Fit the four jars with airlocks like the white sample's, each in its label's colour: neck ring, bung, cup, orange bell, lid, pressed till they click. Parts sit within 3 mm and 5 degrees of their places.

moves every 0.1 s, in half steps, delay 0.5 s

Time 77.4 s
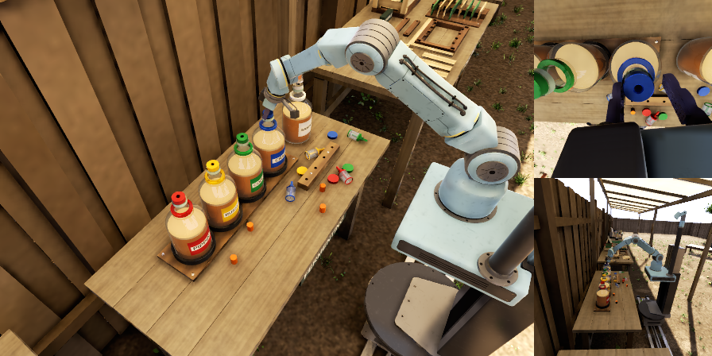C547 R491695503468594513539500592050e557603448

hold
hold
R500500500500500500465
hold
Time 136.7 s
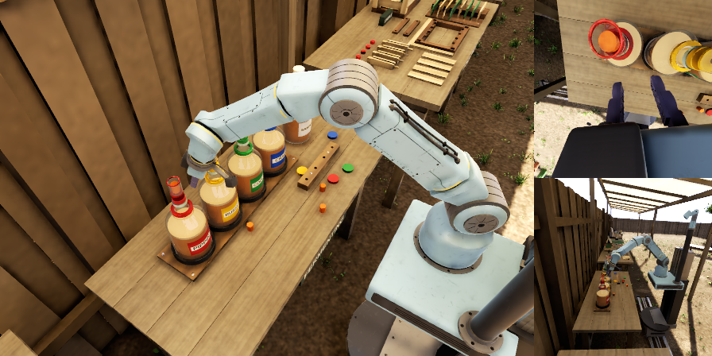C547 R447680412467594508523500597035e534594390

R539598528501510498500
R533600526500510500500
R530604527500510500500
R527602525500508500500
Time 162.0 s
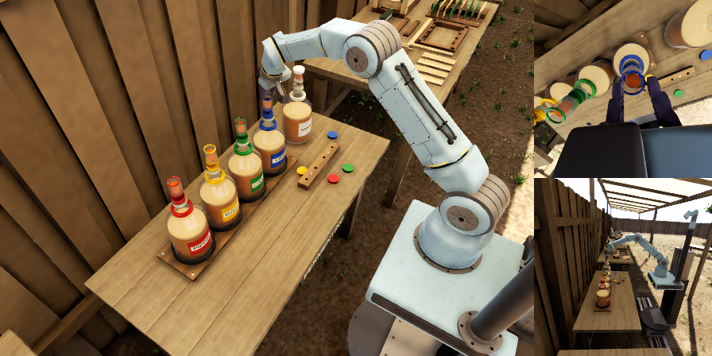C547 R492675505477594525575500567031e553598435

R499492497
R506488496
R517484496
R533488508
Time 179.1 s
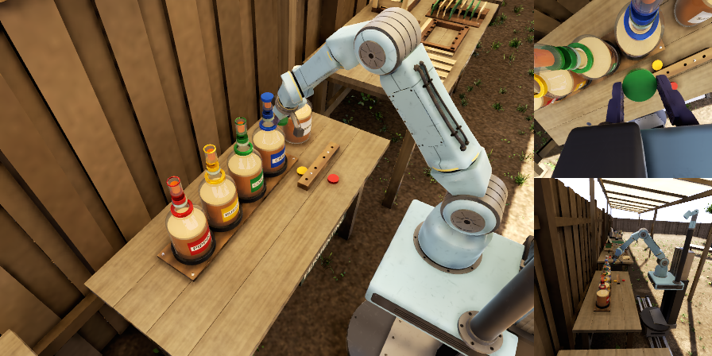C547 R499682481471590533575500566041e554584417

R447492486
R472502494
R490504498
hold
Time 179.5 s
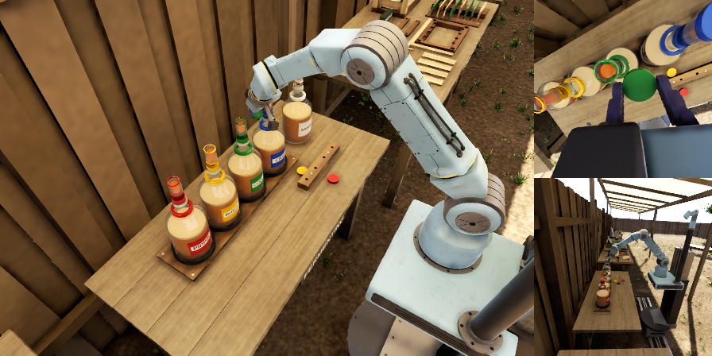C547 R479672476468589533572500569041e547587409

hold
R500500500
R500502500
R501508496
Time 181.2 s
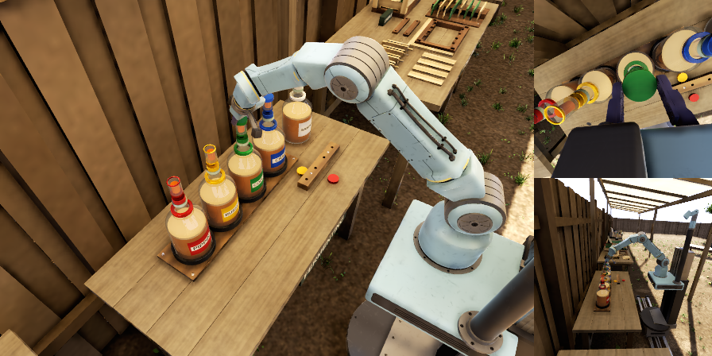C547 R469676473468589533571500570041e539593407

hold
hold
R500510500
R500522500
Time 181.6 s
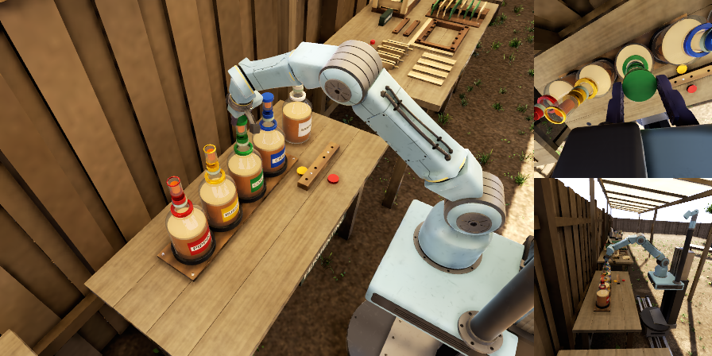C547 R469677473476594525572500570041e537596410

R500530500
R500540500
R500540500496500499500
hold
hold
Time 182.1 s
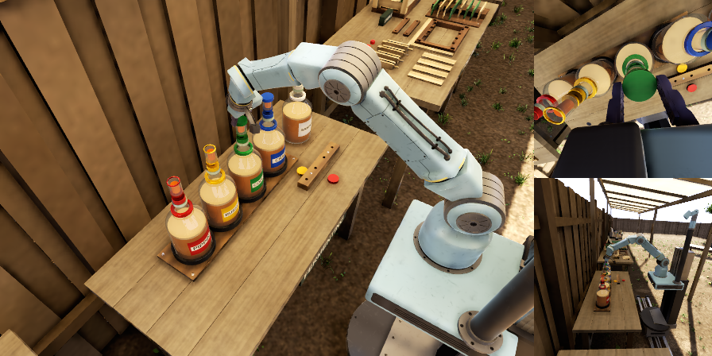C547 R469678473476594525571500570041e537597410

R500520500
R500504500
R500500500
R500500500498500499514
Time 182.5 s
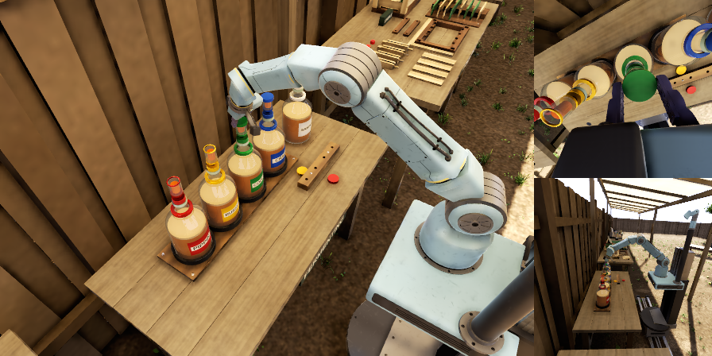C547 R469678473475593527571499570041e536597409

hold
R500498500
hold
hold
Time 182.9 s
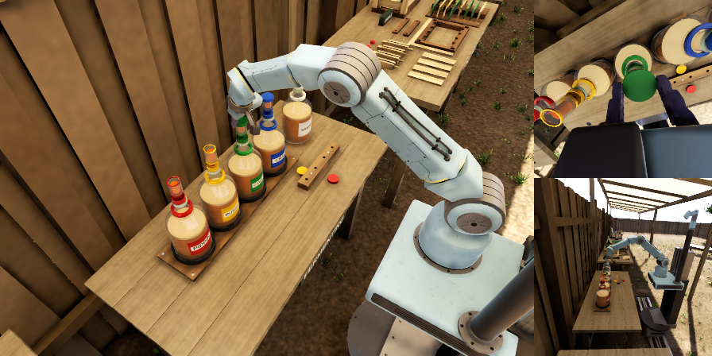C547 R469678473476594526571499570041e537597410

R499498497
R497496492
R504490489
R516482491
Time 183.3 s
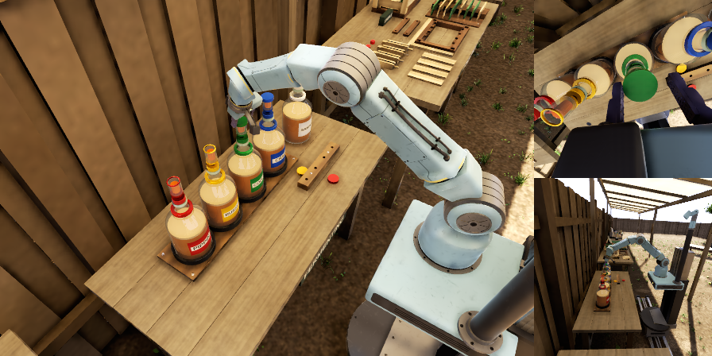C547 R469678473476594525571499570056e537597410

R539476498498498499500
R561478504498496499500
R583494513498494499500
R595514520497494497500
R597538527497492497500
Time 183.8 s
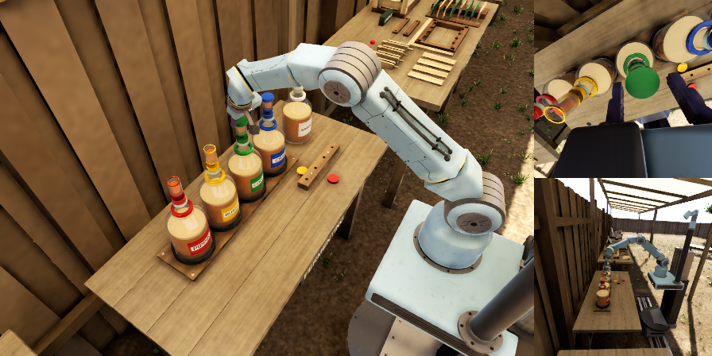C547 R469677471476594525571499570056e537596409

R587556529497490497500
R577572529495490496500
R568582528495490496500
R560590527497490497500
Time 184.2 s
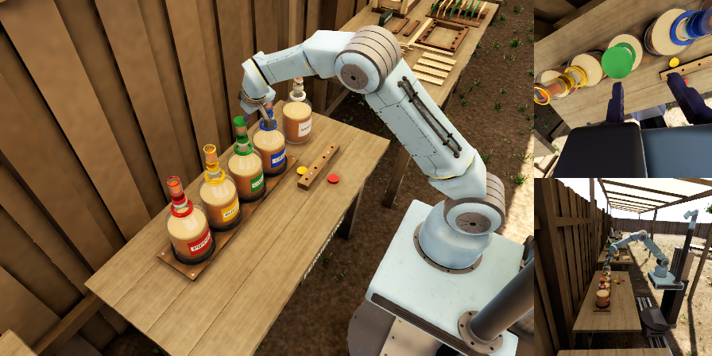C547 R481673472476594523569500572056e546588409

R552590526497490497500
R546594526498490495500
R541598527498490495500
R537602525497490497500
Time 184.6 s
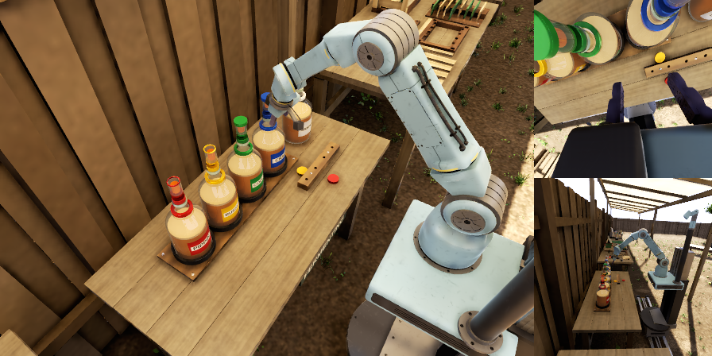C547 R500684478477595520564500577056e554586419

R535602526497492497500
R529600524497492497500
R524602522499492497500
R522602521499492497500
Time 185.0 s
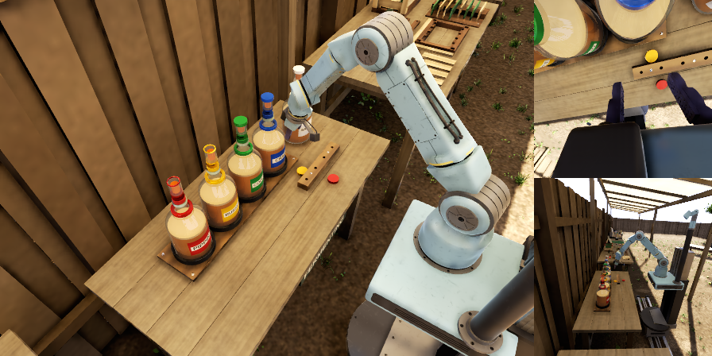C547 R512704485478596515558500581056e557594434

R517592517499494497500
R511570511
R507548505
R501520503
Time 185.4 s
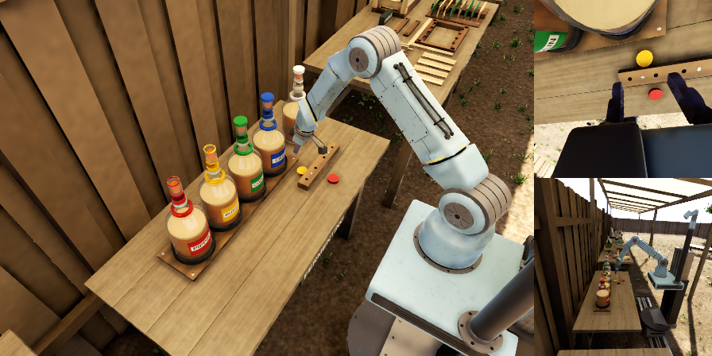C547 R519726490480597512552500585056e558608449

R500506500
hold
hold
R500512500
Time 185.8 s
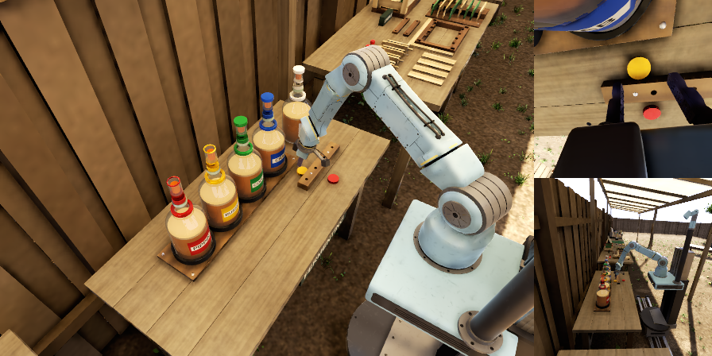C547 R523746494481598510548500587056e558624458

R500528500
R500540500
R499542502500498500500
R500538500
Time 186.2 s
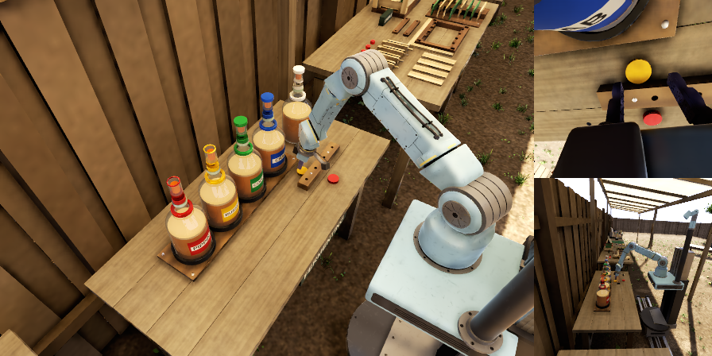C547 R523749494481598510549500587056e558627459

R500530500500500500472
R499514502
R501504503
hold
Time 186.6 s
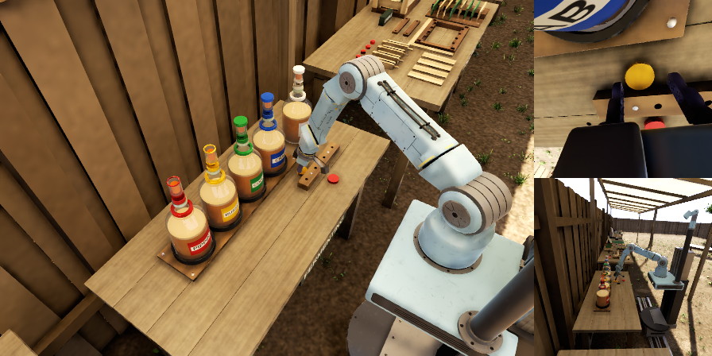C547 R523755494481598510549500587056e558631461

hold
hold
R500498500
R500488500
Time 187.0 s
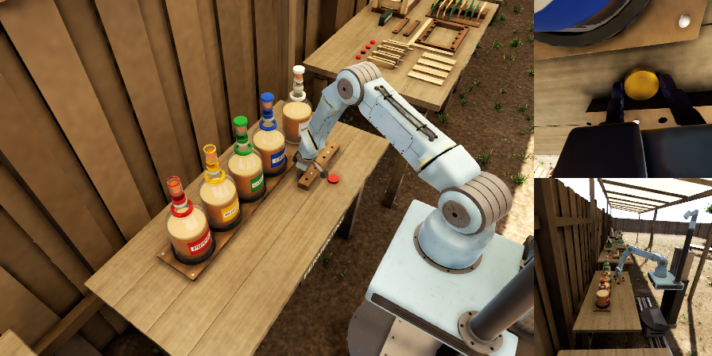C547 R523760494481598510548500588042e557637462

R497474497
R491456486
R481440476
R471422465502498501500
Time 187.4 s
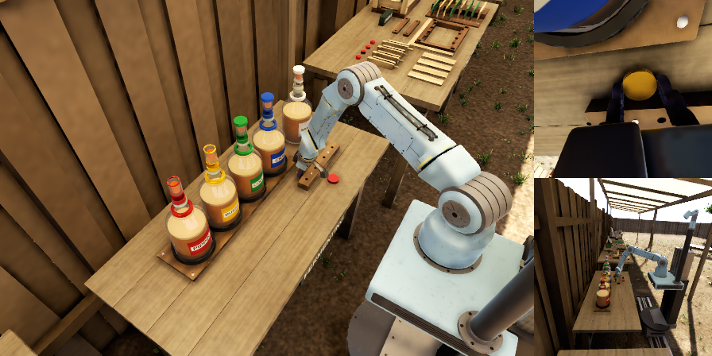C547 R523760495481598510548500588041e557637462

R464414460
R457408456501498503500
R453408454500496504500
R452410453501496503500e483430433
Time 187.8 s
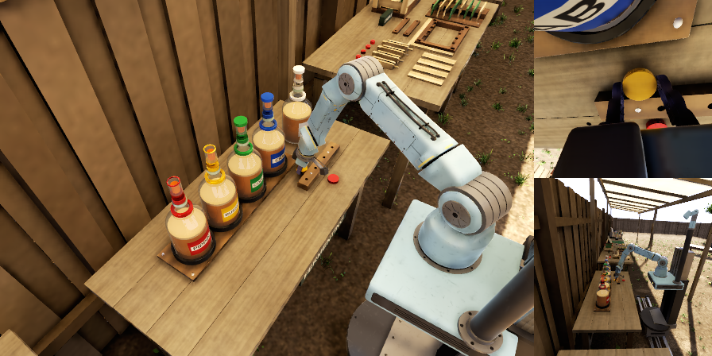C547 R522753493481598510548500588041e557632461

R449414455501496503500e478436429
R447416454501496503500
R445414453502498505500
R443418452502498505500
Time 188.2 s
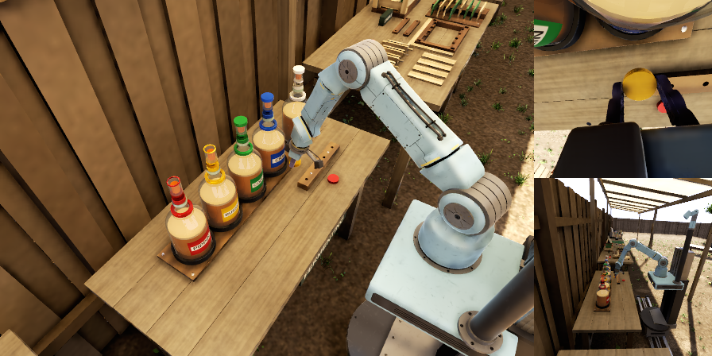C547 R514734484480597511547500588041e553616450

R439420453501496503500
R436422454501496503500
R434426455501498503500
R430428454500498504500
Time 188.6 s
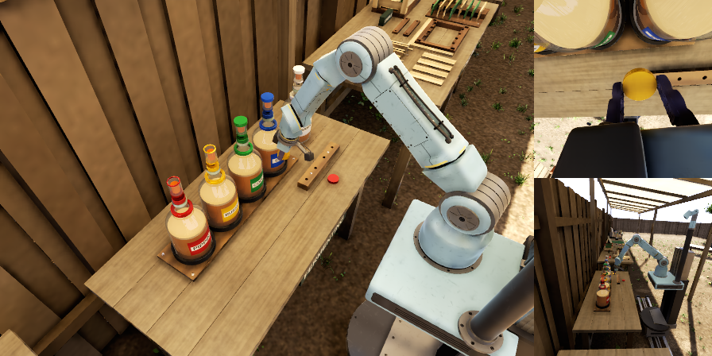C547 R503715473477597512545500590041e550601435

R426428452502496505500
R424432453
R422436453501496503500
R417442453501496503500
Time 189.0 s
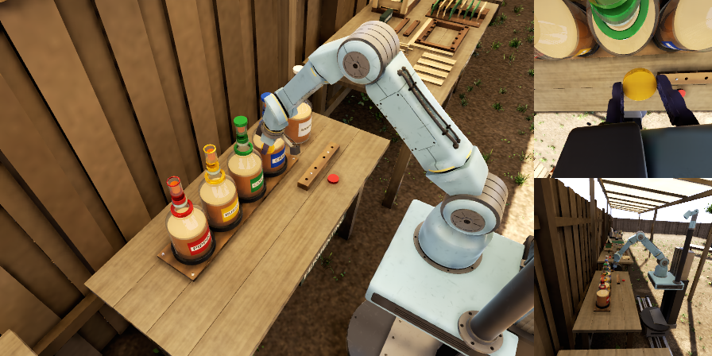C547 R490697463474596512543500590041e547592421

R416448457501498503500
R415458459501498503500
R424470464501498503500
R447486475
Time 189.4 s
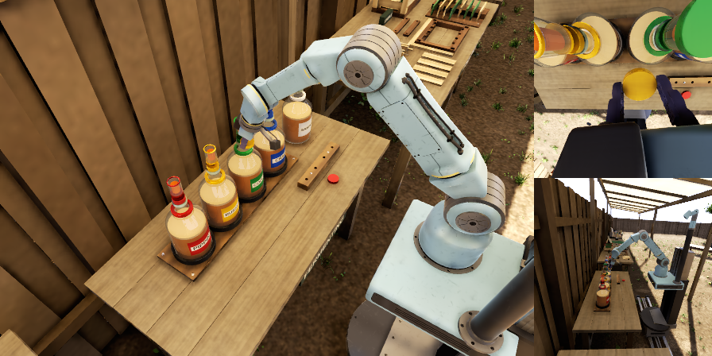C547 R473682452471595513541500591041e545588408

R471500487
R486504497
hold
hold
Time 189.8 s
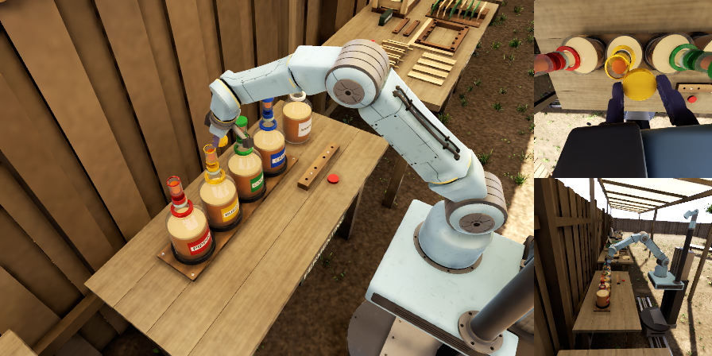C547 R456671443470594513539500592041e538591401

hold
R503508499
R505514498
R503516499
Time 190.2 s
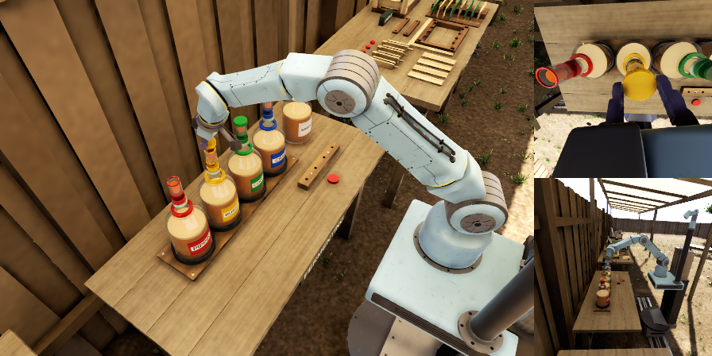C547 R450671440469594513539500592041e534595399

R501514498
R500514500
R500512500
R497508501
R495504502498500499500
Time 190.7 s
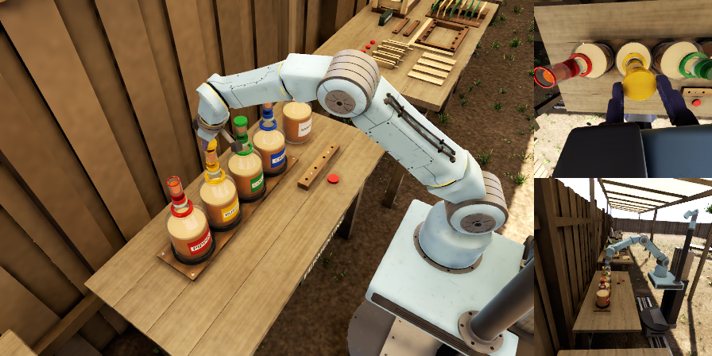C547 R450672440469594513539500592041e534595399

R496502500497500492500
R499504502495500485500
R500504500494500483500
R502506501493500484500
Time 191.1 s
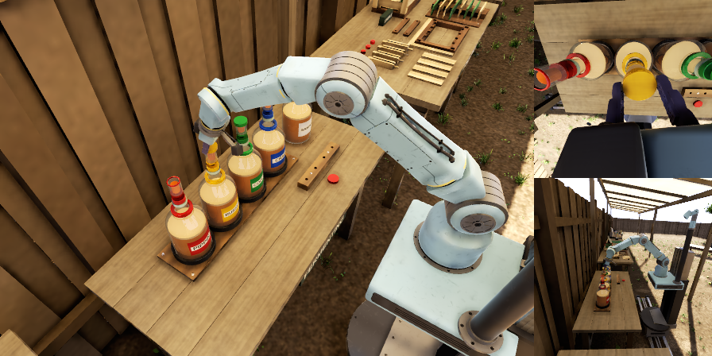C547 R450675440469594513539500592041e534596399

R500504500495500492500
R500502500
hold
hold
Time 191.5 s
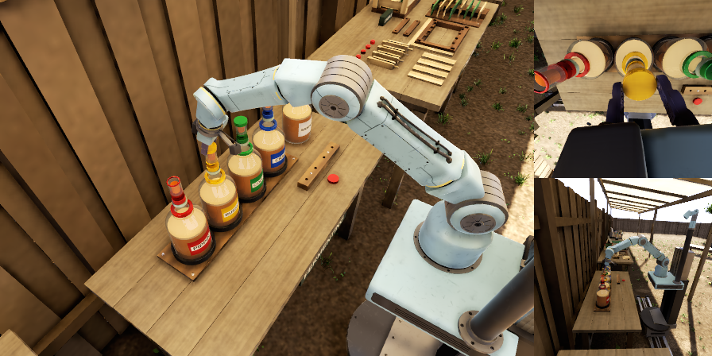C547 R450676440474596511539500592041e532599400

hold
R500512500
R500522500
R500528500
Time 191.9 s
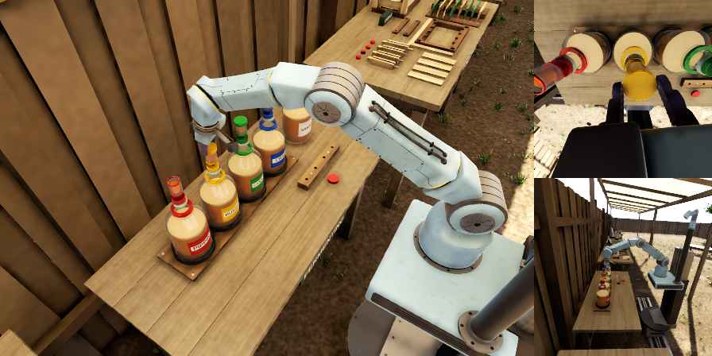C547 R450677440481598507539500592041e529603402

R500536500
R500540500
R500540500497500497500
hold
hold
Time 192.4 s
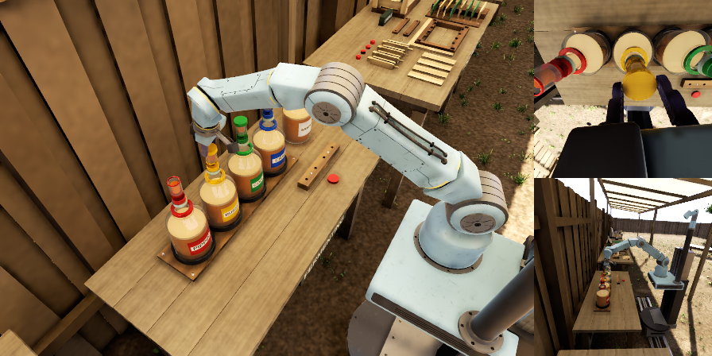C547 R450678440481598508539500592041e529603401

R500520500
R500504500
R500502500
R500500500496500499514
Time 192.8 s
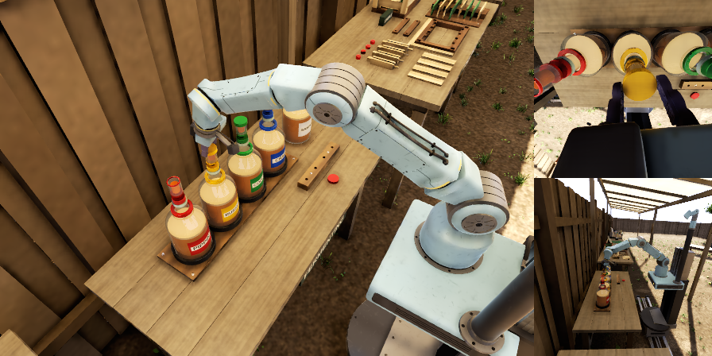C547 R450678440480597510539498592041e529603401

hold
hold
R502498501
hold
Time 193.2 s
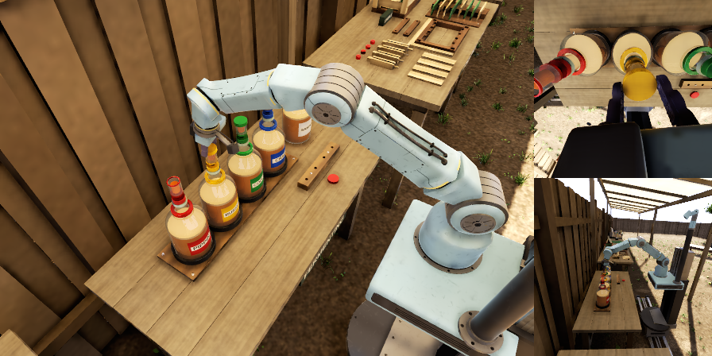C547 R450678440481598509539499592041e529603401

R500498496
R501496492
R511488489
R527480491
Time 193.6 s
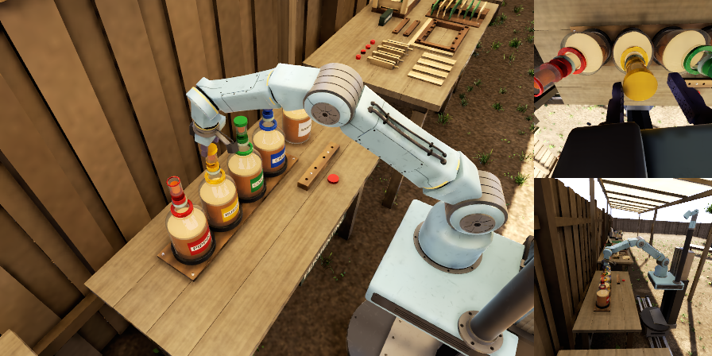C547 R450678440482598508539500592056e529603402

R553486497
R576502504
R589522513
R593536519e541460505
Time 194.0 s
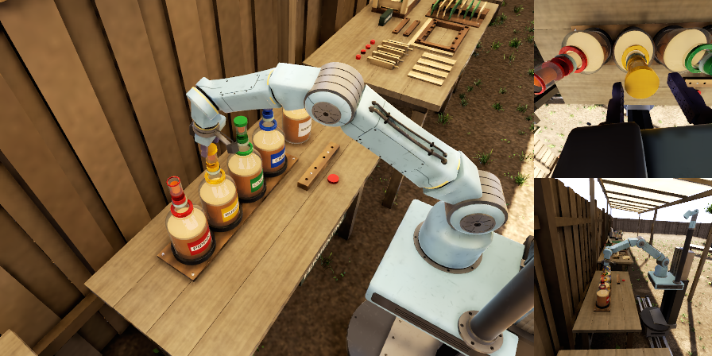C547 R450677439482598507539500592056e529603401

R591546524500504500500
R588548527501508503500
R587552531501512503500
R585554531501514503500
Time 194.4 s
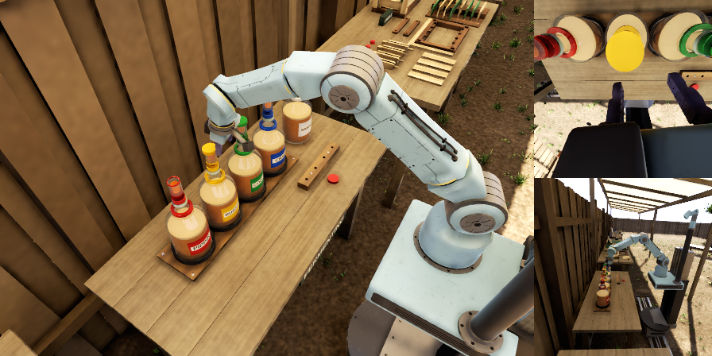C547 R463676439481598508539500592056e536593400

R580556533503518503500
R579556535503520503500
R580560537503522503500
R579560539504524506500
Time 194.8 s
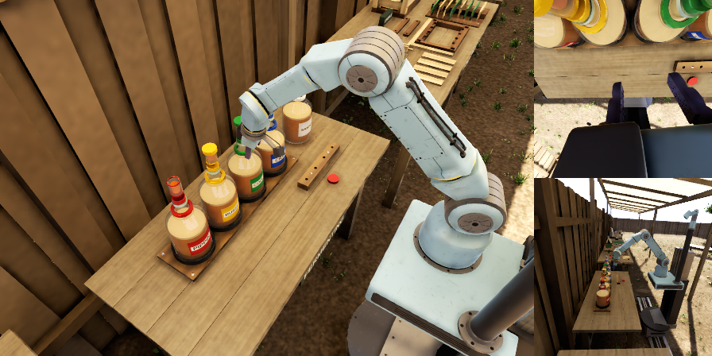C547 R482686445480598509542501591056e544586402

R577562538504524506500
R577562540505522504500
R572562541503522503500
R571564543503522503500
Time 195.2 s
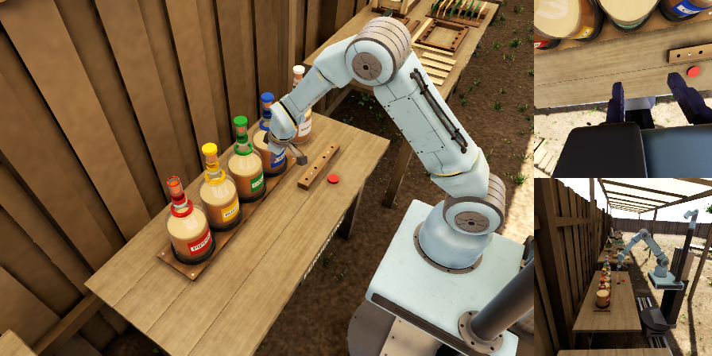C547 R500698452479597513554500584056e549585410

R571564544505520504500
R569564544505518504500
R571566544503518503500
R568568546504516501500
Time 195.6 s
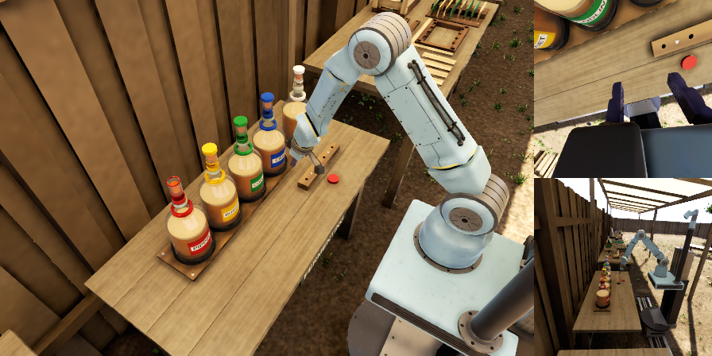C547 R516712461478596520568500573056e553589423

R566568547
R559566546
R554562542
R542554535
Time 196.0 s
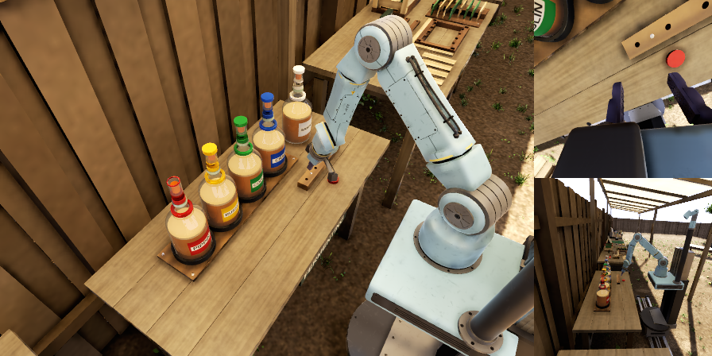C547 R532726471479594526578500562056e561598442

R527540523
R513526511
R504512501
R502504501
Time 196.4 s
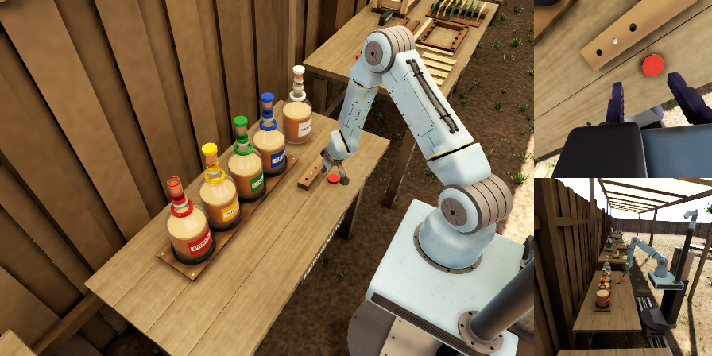C547 R546741481480594528581500558056e570611458

hold
hold
R499514502
R499528502
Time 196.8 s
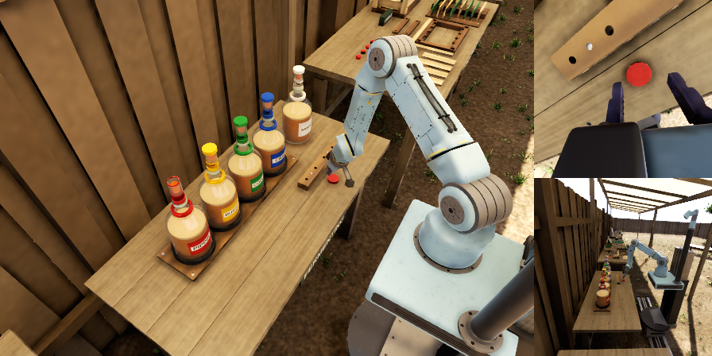C547 R550748485480594528581500558056e576620466

R500540500
R500544500e505544519
R500540500e506542517
R500530500500500500472e503528510
R500514500e500514504
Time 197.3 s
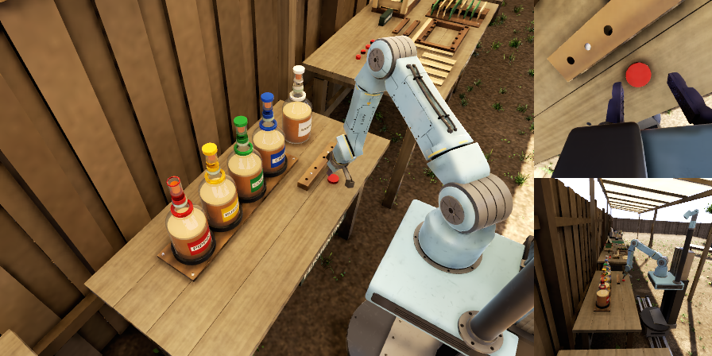C547 R551749485480594528581500558056e576621466

R501504503e501506503
R503500503e502500501
Re502500501
hold
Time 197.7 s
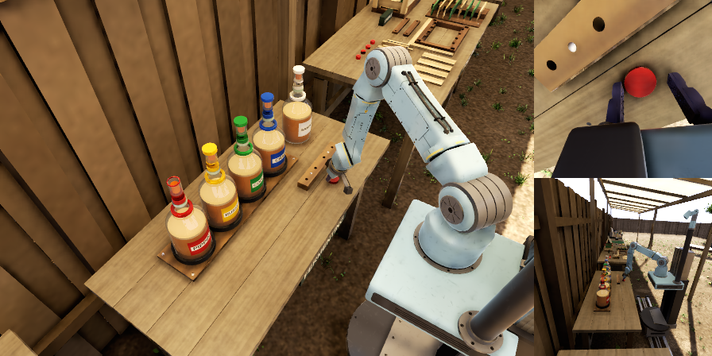C547 R551758486480594528581500558056e576630470

R498498499
R499488497
R498476495
R489464485499498502500
